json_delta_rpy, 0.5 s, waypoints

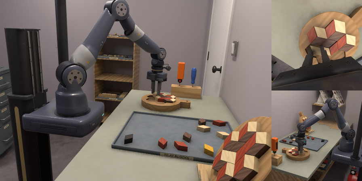R 413 343 69, 0 1 -100, 88 -48 0, 28. Base. Camera 513 -855 404, -17 95 -27, 98 19 4

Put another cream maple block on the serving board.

{"arm": {"position": {"x": 0.7, "y": -0.5, "z": -4.3}, "grip": 0.39}, "base": {"forward": 0.2, "left": -0.2, "turn_left": 0.0}}
